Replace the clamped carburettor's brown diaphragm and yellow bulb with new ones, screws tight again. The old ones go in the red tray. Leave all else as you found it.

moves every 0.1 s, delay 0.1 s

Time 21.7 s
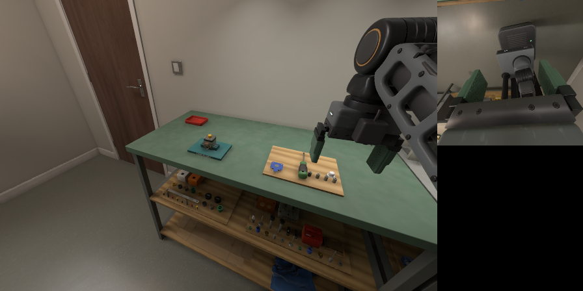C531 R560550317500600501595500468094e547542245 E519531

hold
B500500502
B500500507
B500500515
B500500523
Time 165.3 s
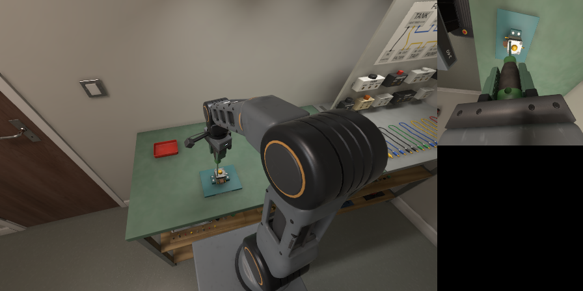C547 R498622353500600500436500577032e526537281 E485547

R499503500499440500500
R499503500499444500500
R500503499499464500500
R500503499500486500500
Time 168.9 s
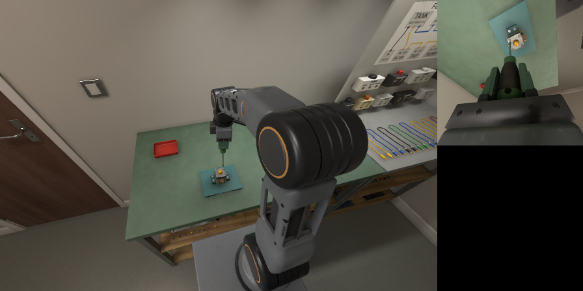C547 R504618363500600500490500400032e525538287 E485547

R501508501500556500500
R500505500500552500500
R500504500500532500500
R500504500500512500500
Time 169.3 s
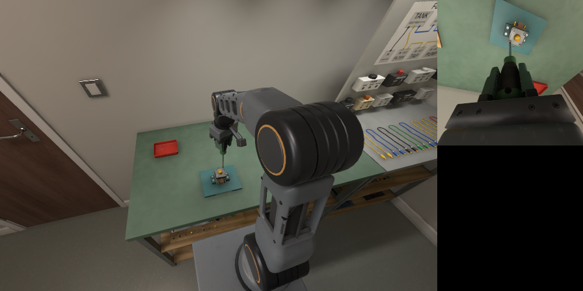C547 R504621363500600500421500439032e525539288 E485547

R500505500
R500506499
hold
hold
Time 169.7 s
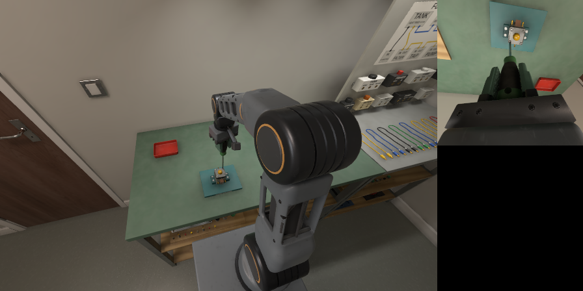C547 R504623363500600501415500448032e525539289 E485547

R500504500
hold
R500504500499496500500
R500504499499475500500
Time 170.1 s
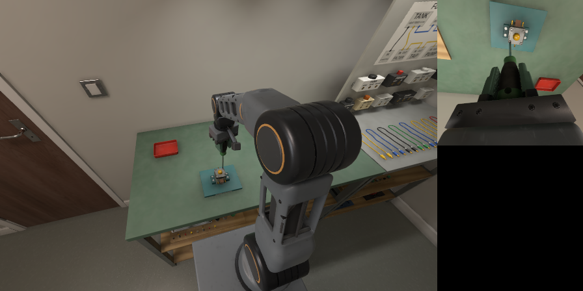C547 R504623364500600501415500447032e525539289 E485547

R500504499499453500500
R500504498499442500500
R500504499499440500500
R500504498499440500500
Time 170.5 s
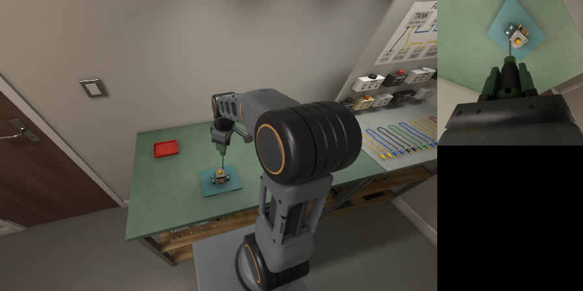C547 R504623363500600501467501406032e525539289 E485547

R500504499499440500500
R500504499499439499500
R501504499499439500500
R501503499499440500500
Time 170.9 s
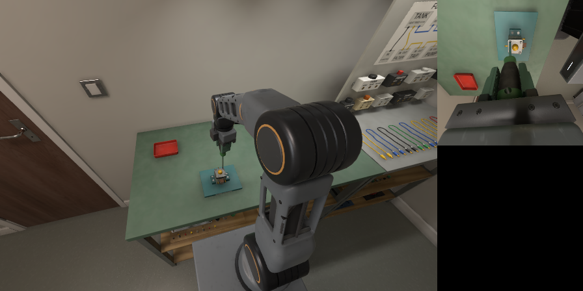C547 R504623363500600500553500415032e525539289 E485547

R501503499500440500500
R501503499500439500500
R501503499499440500500
R501503500499440500500
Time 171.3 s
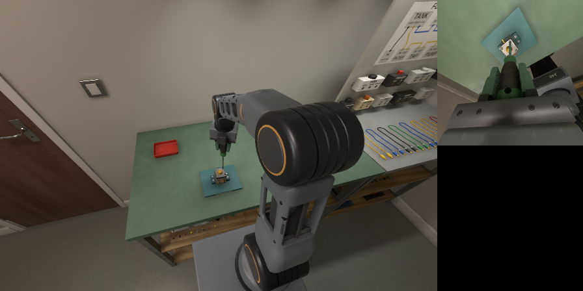C547 R504623363499600501599501487032e525539288 E485547

R501503500499440500500
R501503500500440500500
R501503500500439500500
R500503501499439500500
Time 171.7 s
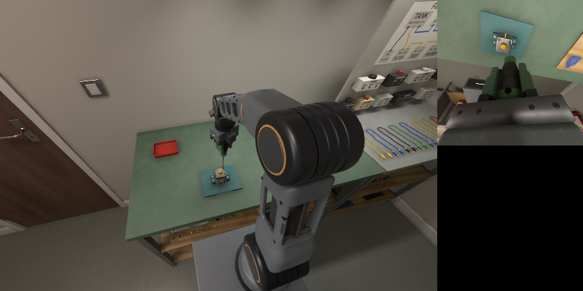C547 R504623363499600501573500569032e525539288 E485547

R500503501499440500500
R500503500500440500500
R500503500500440500500
R500503501499440500500
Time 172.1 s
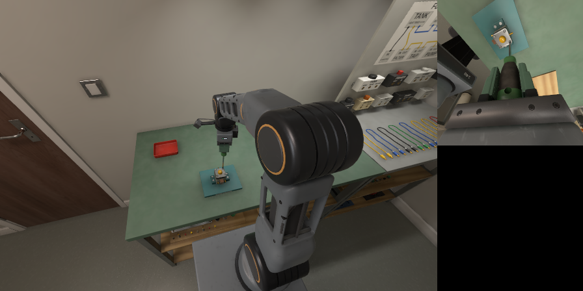C547 R505623363500600501492499600032e525539289 E485547

R500503501499444500500
R500500500500464500500
R500498499500490500500
R500498499499522500500
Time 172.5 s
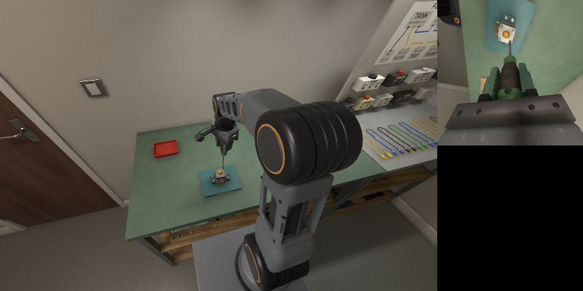C547 R505623363500600501435499576032e525539289 E485547

R500498499499547500500
R500499499500557500500
R500499499500559500500
R500500499500559500500
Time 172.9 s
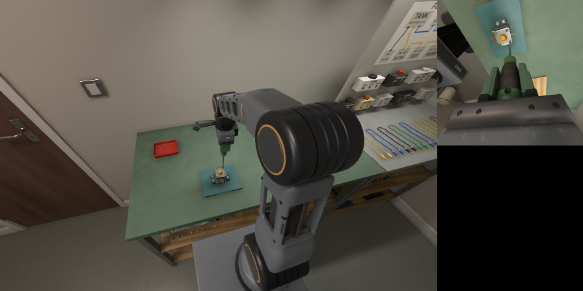C547 R505622363500600500496500600032e525539288 E485547

R500500499500559500500
R500500499500559499500
R499499500500559500500
R499499500500559500500
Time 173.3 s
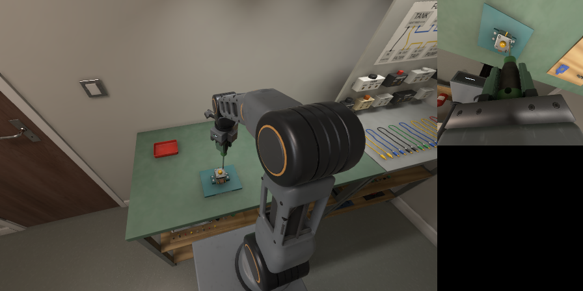C547 R504622362500600500575500566032e525539288 E485547

R499500500500560500500
R499500500500560500500
R499500500500559500500
R500500500500559500500
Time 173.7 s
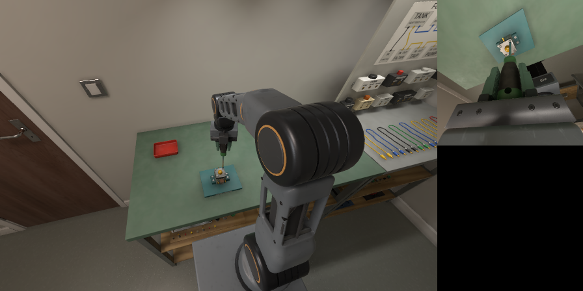C547 R504622363500600500599500483032e525539288 E485547

R500500500500560500500
R499500500500560500500
R499499501500559500500
R499500501500559500500
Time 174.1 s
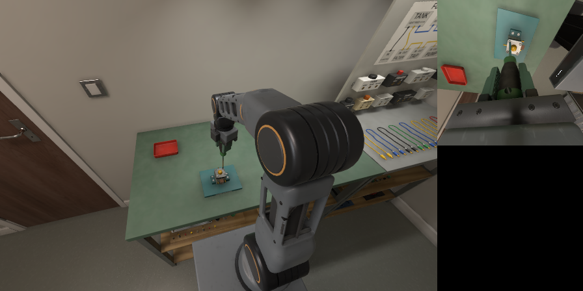C547 R504622363500600500549500413032e525539288 E485547

R500500501500559500500
R501500501500559499500
R501499501500560499500
R500500500500560500500
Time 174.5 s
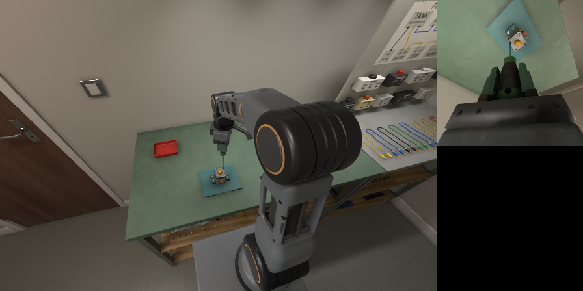C547 R504622363500600500464500407032e525539289 E485547

R500501500500555500500
R500503500500535500500
R500505500
hold
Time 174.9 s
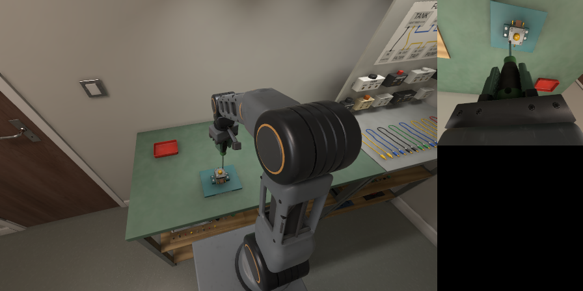C547 R504623363500600501415500447032e525539289 E485547

hold
R500503499499475500500
R500503499499450500500
R500503499499441500500
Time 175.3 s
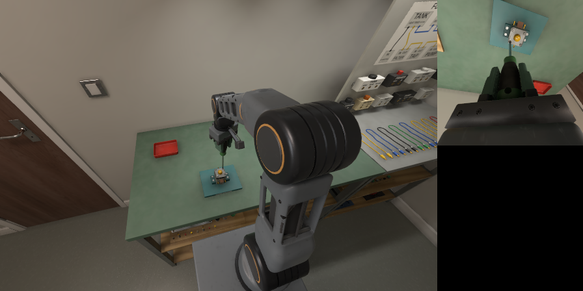C547 R504623363500600501430500428032e525539289 E485547

R500503499499440500500
R500503499499439500500
R500503499499439500500
R501503499499439500500
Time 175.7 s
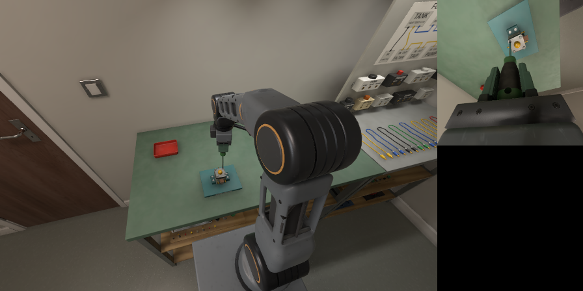C547 R504623363500600500511500401032e525539289 E485547

R501503499500440500500
R501503499500440500500
R501503499500439500500
R501503500499439499500
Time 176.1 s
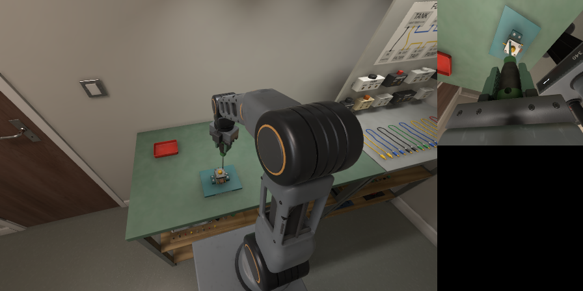C547 R504623363499600501584501446032e525539288 E485547

R501503500499439499500
R501503500500439500500
R501503500500440500500
R501503500500440500500
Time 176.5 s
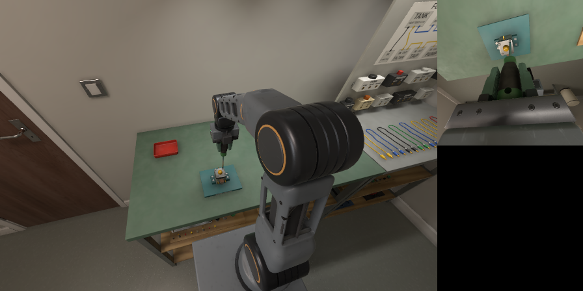C547 R504623363499600500595500531032e525539288 E485547

R501503501499439500500
R501503501499439500500
R500503501500439500500
R500503500500439500500
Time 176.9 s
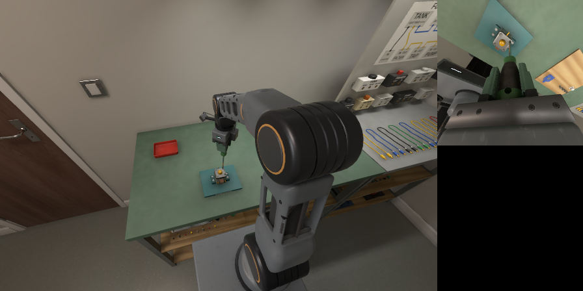C547 R505623363500600500536500593032e525539289 E485547

R500503501500439500500
R500503501499440500500
R500503501499444500500
R500500500500464500500
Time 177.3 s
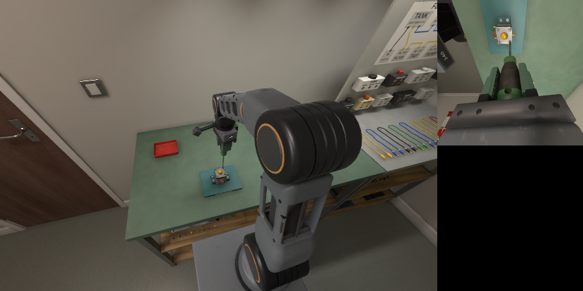C547 R505623363500600500451500587032e525539289 E485547

R500498499500490500500
R500498499500521500500
R500498499500546500500
R500499499500557500500
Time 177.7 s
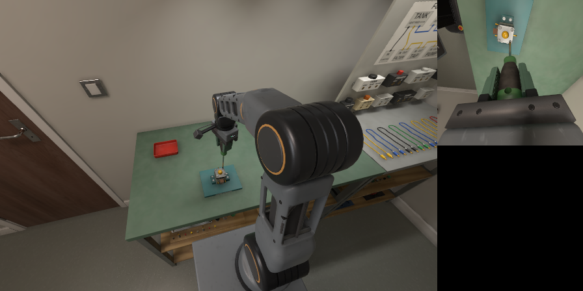C547 R505622363500600500454500589032e525539288 E485547

R500499499499559500500
R500500500500559500500
R500500500500560499500
R500500499500560499500
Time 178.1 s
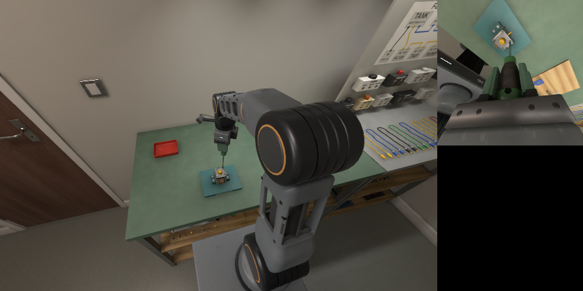C547 R505622363500600500539500592032e525539288 E485547

R500499499500559500500
R499499499500559500500
R499500500500559500500
R499500500500560500500
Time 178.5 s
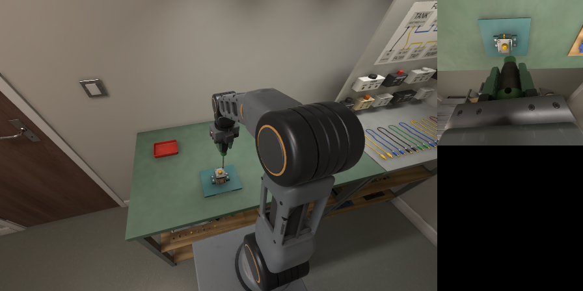C547 R504622363500600500596500528032e525539288 E485547

R499500500500560500500
R499500500500559500500
R499500501500559499500
R500500501500559499500
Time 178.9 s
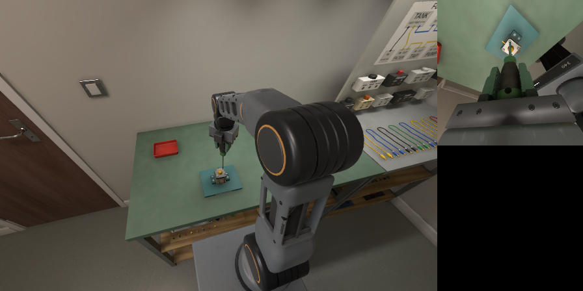C547 R504622363500600500582500443032e525539288 E485547

R500500500500559500500
R500500500501560500500
R500499501500560500500
R500499501500559500500
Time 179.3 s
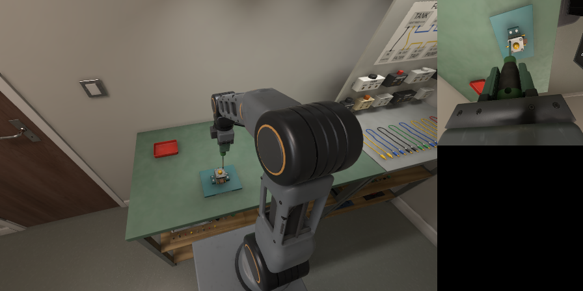C547 R504622363500600500507500400032e525539288 E485547

R500500501500559499500
R500500500500560499500
R500500501500556500500
R501503501500535500500
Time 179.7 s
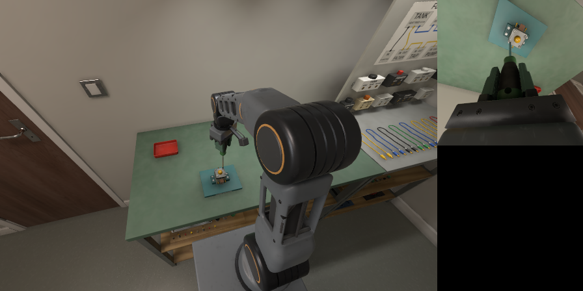C547 R504622363500600500428500431032e525539289 E485547

R501505500
R500504499
hold
hold
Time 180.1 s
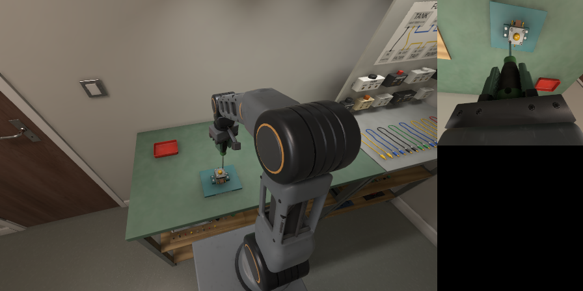C547 R504623364500600501415500447032e525539289 E485547

R500503499499475500500
R500503499499451500500
R500503499499441500500
R500503499499439500500
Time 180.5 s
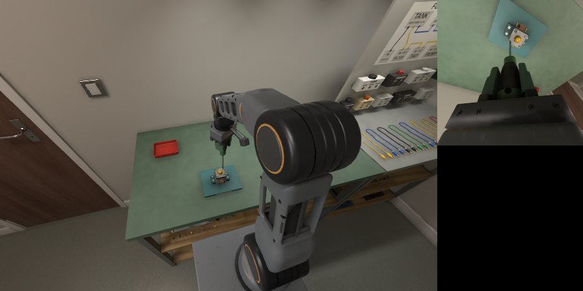C547 R504623363500600500447500415032e525539289 E485547

R500503499500439500500
R500503499500440500500
R500503499500439500500
R501503499499439500500
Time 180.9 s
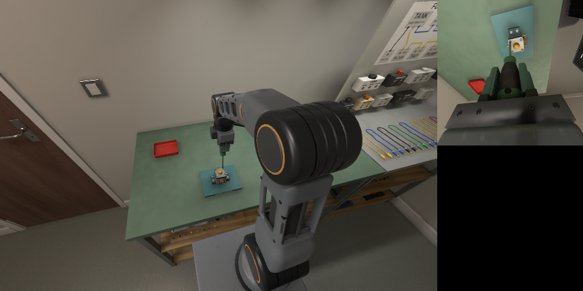C547 R504622363500600501532501405032e525539289 E485547

R501503499499439500500
R501503499500440500500
R501503500500439500500
R501503500499439499500
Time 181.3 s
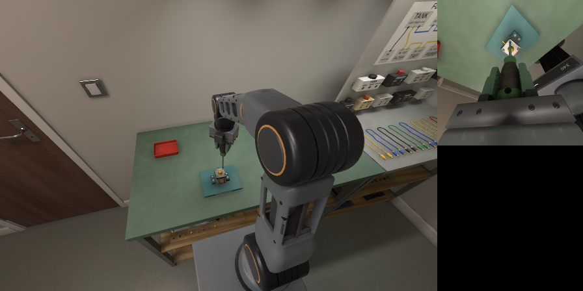C547 R504622363499600501594501465032e525539288 E485547

R501503501499439499500
R501503500500440500500
R501503500500440500500
R501503501500439500500
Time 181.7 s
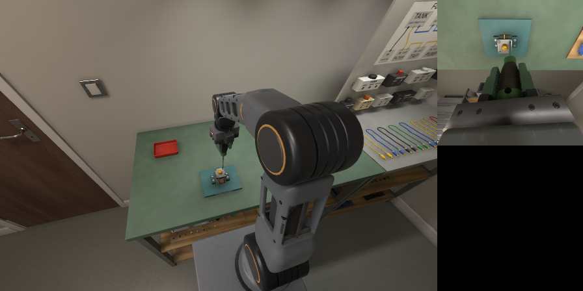C547 R504622363500600500586500551032e525539288 E485547

R501503501500439500500
R500503501500439500500
R500503501500439500500
R500503501500440500500
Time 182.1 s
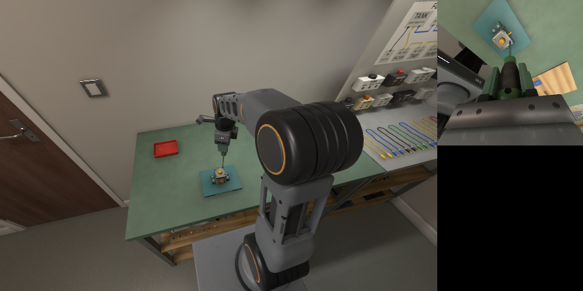C547 R504622363500600500514500599032e525539289 E485547

R500503501500440500500
R500503501500443500500
R500500501500464500500
R500498500500490500500
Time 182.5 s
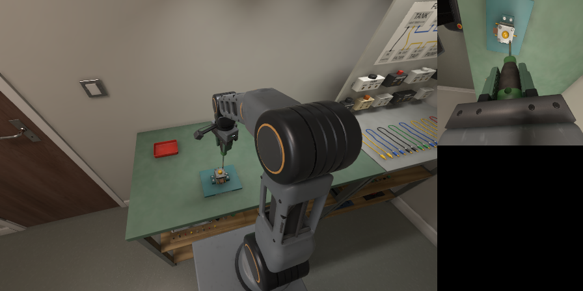C547 R505622364500600500437500578032e525539289 E485547

R500497500500521500500
R500498499500546500500
R500500499500557500500
R500500499500559499500
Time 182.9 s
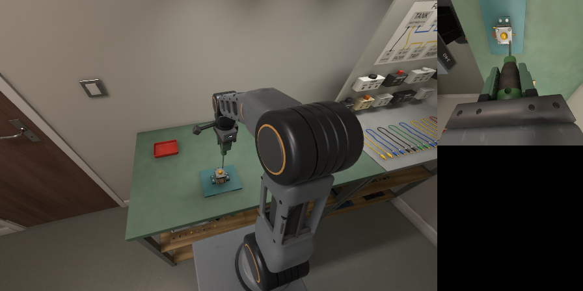C547 R505622363500600500474500597032e525539288 E485547

R500499499500560499500
R500499499500560500500
R500500499500559500500
R500500500500559500500
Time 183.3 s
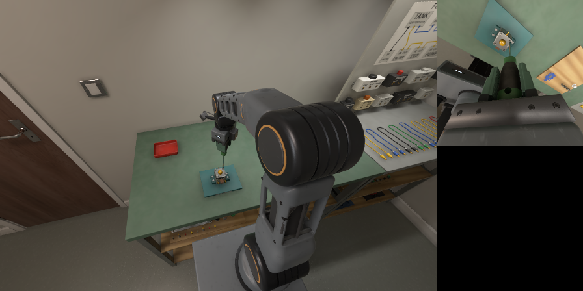C547 R505622363500600500559500581032e525539288 E485547

R499500500500559500500
R499500500500560500500
R499500500500560500500
R499500500500559500500
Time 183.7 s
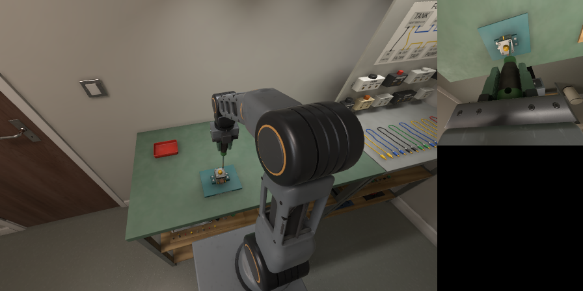C547 R504622363500600500600500505032e525539288 E485547

R499499500500559500500
R499499500500559500500
R499500500500560499500
R500500501500560499500
